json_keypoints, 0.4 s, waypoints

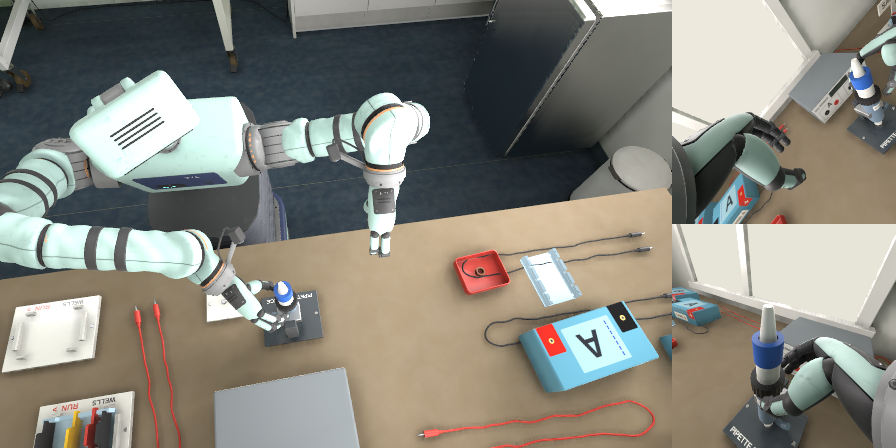R 511 219 153, -15 62 -77, 97 23 -1, 45, tips 13 10 104, 17 68 105, 3 68 105. L 447 402 272, 0 0 -100, -100 1 0, 36, tips 13 -15 104, 17 -64 105, 3 -64 105. Base. Camera 723 285 875, -45 8 -89, 12 99 3
{"right": {"points": [529.8, 144.8, 245.5, 479.9, 211.7, 153.4, 543.0, 226.6, 152.9], "thumb": [12.7, 10.5, 104.3], "index": [17.4, 67.8, 105.1], "middle": [3.3, 68.0, 105.3]}, "left": {"points": [447.0, 402.0, 391.7, 419.0, 402.4, 271.7, 474.9, 401.8, 271.7], "thumb": [13.3, -15.3, 104.0], "index": [17.4, -64.0, 105.3], "middle": [3.1, -63.6, 105.2]}, "base": [0.0, 0.0, 0.000]}

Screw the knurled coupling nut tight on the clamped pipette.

{"right": {"points": [524.5, 158.9, 248.0, 475.0, 222.5, 153.2, 539.1, 237.8, 152.9], "thumb": [12.3, 10.3, 104.4], "index": [17.7, 68.4, 105.5], "middle": [3.6, 69.1, 105.0]}, "left": {"points": [448.0, 402.8, 391.2, 419.5, 403.1, 271.4, 475.4, 402.0, 271.1], "thumb": [13.2, -15.4, 104.0], "index": [18.4, -63.8, 105.0], "middle": [3.1, -63.7, 105.2]}, "base": [0.1, -0.3, 0.000]}
